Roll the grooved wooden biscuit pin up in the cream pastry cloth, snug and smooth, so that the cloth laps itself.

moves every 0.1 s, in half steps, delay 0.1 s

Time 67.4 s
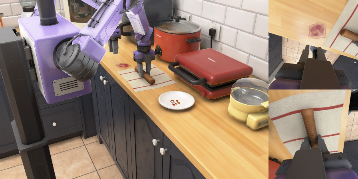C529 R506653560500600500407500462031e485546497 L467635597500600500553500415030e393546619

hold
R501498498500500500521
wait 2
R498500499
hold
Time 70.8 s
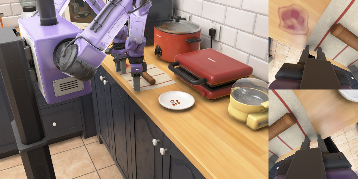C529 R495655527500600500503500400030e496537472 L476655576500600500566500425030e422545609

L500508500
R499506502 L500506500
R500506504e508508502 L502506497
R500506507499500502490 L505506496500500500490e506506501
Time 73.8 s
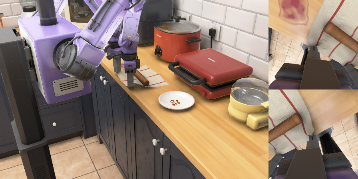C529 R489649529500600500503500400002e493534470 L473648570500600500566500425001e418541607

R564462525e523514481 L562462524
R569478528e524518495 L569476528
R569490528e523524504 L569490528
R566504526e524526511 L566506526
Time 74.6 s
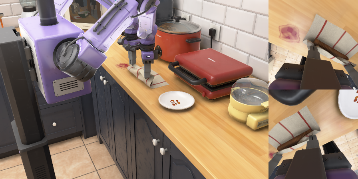C529 R510645537499600500503500400002e501541470 L493645578500600500566500425001e428547606

R525514510 L523512509
R518510508 L519508507
R515508506 L515508506
hold
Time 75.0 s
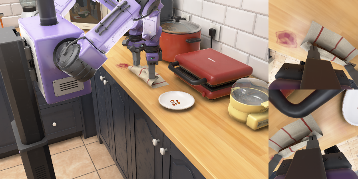C529 R514647539499600500503500400002e502544472 L498647580500600500566500425001e430549606

R504502500500500500512 L503502502500500500512
R500500500
hold
R500498500
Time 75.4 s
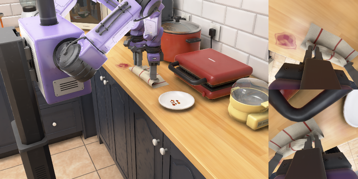C529 R515647539500600500503500400014e503544472 L498647580500600500566500425013e431549606

R500498500500500500508 L500498500500500500508
R500494500 L500494500
R498490499 L500490500
R497484498 L497484498
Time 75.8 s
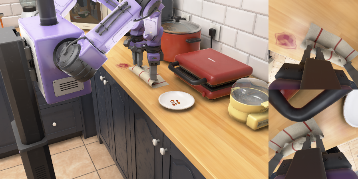C529 R515647540499600500503500400022e502544472 L498647580500600500566500425021e430549606

R495480497 L495480497
R495484497 L495484497
R497490498
hold
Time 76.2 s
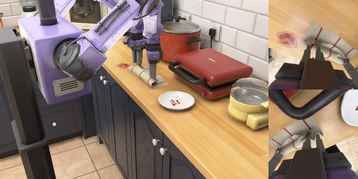C529 R514644539500600500503500400022e501542470 L498644580500600500566500425021e429548606

hold
hold
hold
R500502504500458500500e517518494 L502500497500542500500e500518516
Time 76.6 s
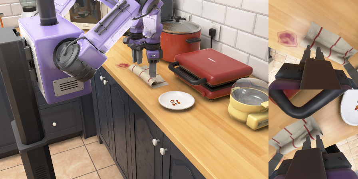C529 R514644539500600500503500400022e501542470 L498644580500600500566500425021e429548606

R497504510500414500497 L502502492500586500497
R497506512500380500500e541546482 L506504490500620500500e501546535
R499506513500372500500e540550484 L506506490500628500500e501546531
R499506513500372500500e537552484 L506506490500628500500e502548529
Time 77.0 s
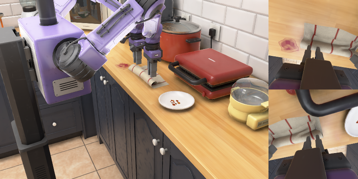C529 R514644540499600500541500409019e505546469 L498644579500600500533500406018e429552609

R499504513500372500497e535550488 L504504489500628500497e502546524
R497504512500372500500e531550490 L505504487500628500500e504544521
R497504512500372500500e528548491 L504504489500628500500e505544519
R497506512500372500500e525548493 L507506488500628500500e504542516
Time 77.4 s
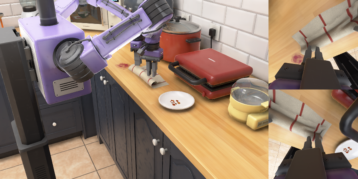C529 R514645543500600500596500471016e513557466 L499645577500600500450500413015e430561614

R497508512500378500500e521546496 L506508490500622500500e505540515
R498512508500414500500 L504512493501586498500e504532509
R500518504500454500500 L500518496500546500500
R499516502 L499516497
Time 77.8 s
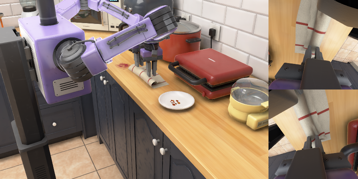C529 R513647545500600499594500535016e515564466 L500646575500600500408500461015e431567616

R497510501
R490504497500502500497 L493504496
R483504493 L485504494
R475504490 L475502490
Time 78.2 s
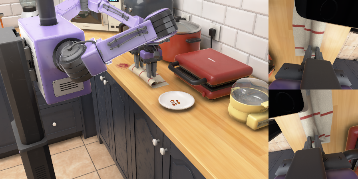C529 R513648544500600499593500538013e515564466 L499648575500600500407500464015e431568616

R470504487 L469502489
R467504485500500500500 L466500487500500500497
R469504486 L468502488
R477502491 L477504491
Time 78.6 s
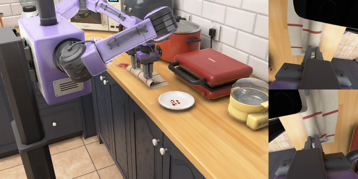C529 R508648543500600500593500537013e515563465 L495648573500600500407501464013e429566617

L489502496
R498496499 L497494501
R500488500 L500486500
R500486500 L500486500
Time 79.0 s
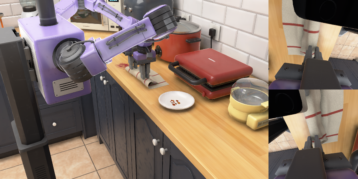C529 R506648542500600500593500538013e515561465 L492648572500600500407500464013e427566618

hold
hold
hold
hold
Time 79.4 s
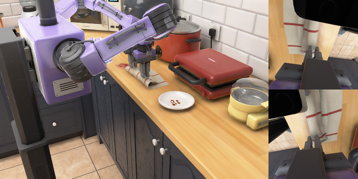C529 R505646542500600500593500537013e514560464 L492646572500600500407500464013e427565618

R510500503 L510500503
R518500506 L515498506e507508500
R525500510 L521498508
R525502510e505514503 L521502508
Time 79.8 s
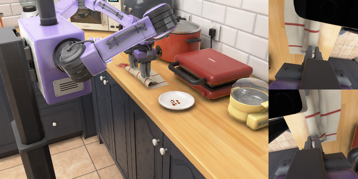C529 R507646542500600500593500537013e515561465 L494646573500600500407500463013e428565617

R517510507 L517510507
R510516503 L507516504
R502514501 L502514501
R498508499 L498510499
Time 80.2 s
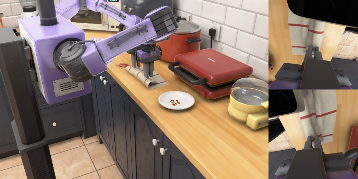C529 R510648543500600499593500537013e515563465 L496647574500600500407500463013e429567617

R489504496 L491504495
R480504491 L483504493
R467504485 L474504489
R459504483 L468502488
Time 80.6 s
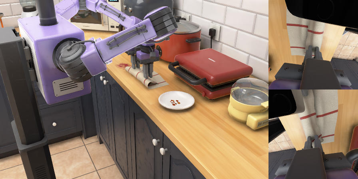C529 R508648543500600500593500537013e515562465 L494648573500600500407500464013e428566617

R455504481 L464502486
R457504482e500494493 L464502486
R470504487e501498494 L475504490
R483504493 L489502496
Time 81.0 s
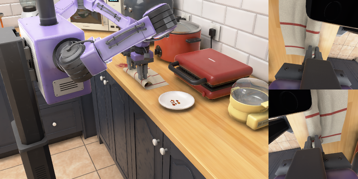C529 R501648540501600500593500537013e515560464 L489648570500600500407500464012e425565619

R497498498 L498496499
R502490501 L502490501e496502502
R511486504 L509486505
R519484507500500500533 L515486506500500500533
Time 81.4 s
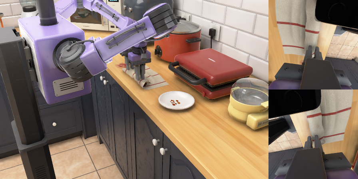C529 R500647539500600500593500537013e514560463 L488647570500600500407500464013e425565619

R518490506 L513490505
hold
hold
R500502500 L500502500
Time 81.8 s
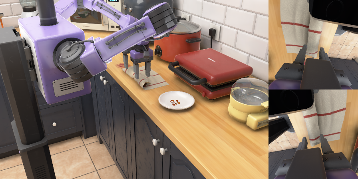C529 R502646540500600500593500537046e514560463 L490645571500600500407500463046e425565618

R499512502 L500514500
R500526500 L500526500
R500536500 L500536500
R500536500 L500536500
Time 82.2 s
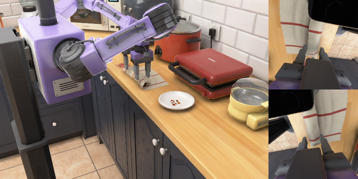C529 R502648540500600499593500537046e515561464 L490648571500600500407500464046e426566618

R500528500 L500528500
R500516500 L500516500
R498508499
hold
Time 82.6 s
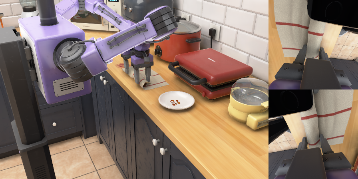C529 R503653540500600499593500537046e515563465 L490653571500600500407500464046e427567618

hold
R500500500500500500496 L500500500500498500496
hold
R500498500500500500490 L498500499500500500483
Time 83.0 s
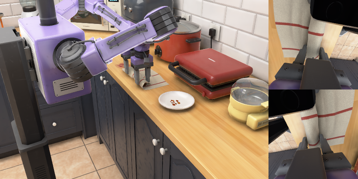C529 R502653540500600500593500537042e515563465 L490653571500600500407500463042e427567618

R500500500500500500490
R500500500500500500490 L500500500
R500500500500500500490
R500500500501500503490 L500500500499500502500
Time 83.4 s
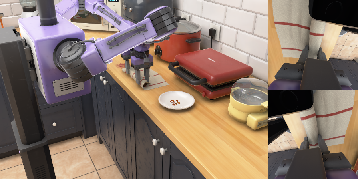C529 R502653540500600500593500537034e515563466 L490653571500600500407500463033e427567618

R502500501495500513500 L502500501496500511490
R503500502490500525500e511532502 L503500502490500525500e524514491
R503500502487500534500 L505502503487500534500
R506500501485500538500 L506502501485500538500
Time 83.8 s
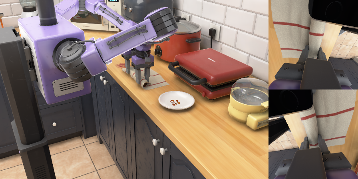C529 R502653541492600496592509537034e516566466 L490653571492600497407491463032e431569617

R506500501484500539500 L506502501485500538500
R504500500485500538500 L503500502486500536500
R503500502491500527500 L502500501490500525500
L502500501496500511510
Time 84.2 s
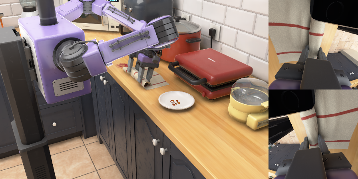C529 R503653541470595488588532535034e517572469 L491653572470595488412467465032e437572612

R500500500 L500500500499500502506
hold
hold
L500500500500500500505
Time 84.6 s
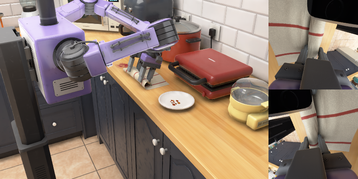C529 R503653541467593487587536535034e517573469 L491653572467593487413465466038e438572612

L504494500
L506490501500500500520
L511486504
L513486505501500498508
